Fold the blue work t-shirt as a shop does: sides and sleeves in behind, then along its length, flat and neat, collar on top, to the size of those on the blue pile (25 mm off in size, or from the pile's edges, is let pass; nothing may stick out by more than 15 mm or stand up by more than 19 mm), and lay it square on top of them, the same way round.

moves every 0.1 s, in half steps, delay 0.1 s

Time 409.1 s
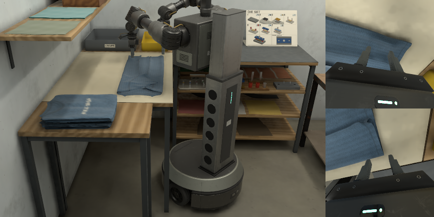C527 R501694851500600500506500600050e555597863 L447695834499600500498500600050e458612774

R481500489500496500500 L495500493500498500500 B500500492
R485500490500496500500 L496500494 B500500494
R486500493 L495500493 B500500496
R488500492500498500500 L493500492500498500500 B500500497
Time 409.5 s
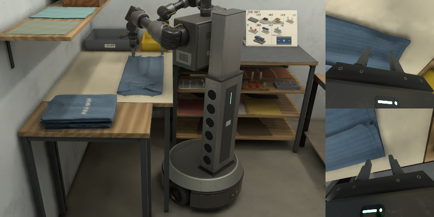C527 R500694850500600500505500600050e554598861 L448695835500600500499500600050e457611775

R487500489500496500500 L493500492
R492498489 L495498493 B502500500
R497498488 L495498493500498500500 B505500501
R507500486 L497500496 B508500501
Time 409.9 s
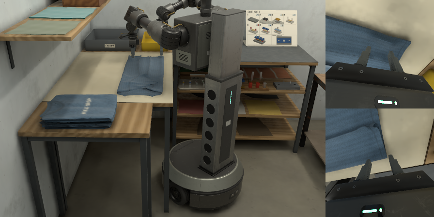C527 R498694849500600500504500600050e552598861 L447694834499600500498500600050e455611775

R512502484 B510500500
R517500484 B512500500
R520498481 B514500500
R522500477 B515500500
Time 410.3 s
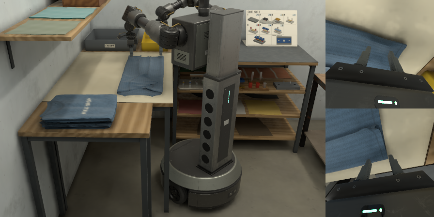C527 R497694849500600500503500600050e550597865 L444695837499600500498500600050e451611778

R521502475 B515500500
R520500476 B515500500
R522498477 B515500500
R521498479 B514500500
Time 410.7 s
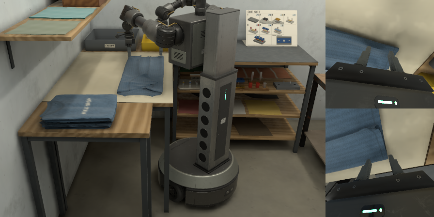C527 R497694849500600500503500600050e548597871 L439695842500600500498500600050e447611783

R518500482 B512500500
R514500485 B510500500
R511500487 B508500500
R508500493
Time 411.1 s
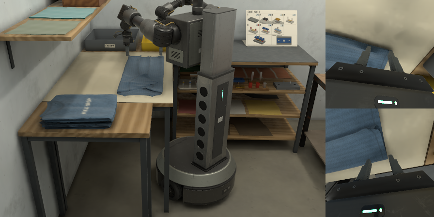C527 R497694849500600500504500600050e545596874 L436695845500600500498500600050e444611786

hold
hold
R499498497500498500500 L499498497
hold
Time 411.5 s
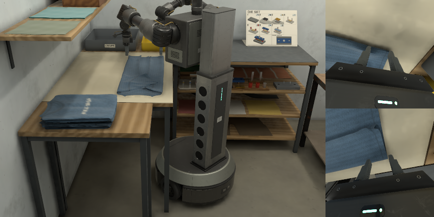C527 R498694849500600500503500600050e545597875 L436694846499600500498500600050e444611786

R498500499
hold
hold
R500500500 L507500503
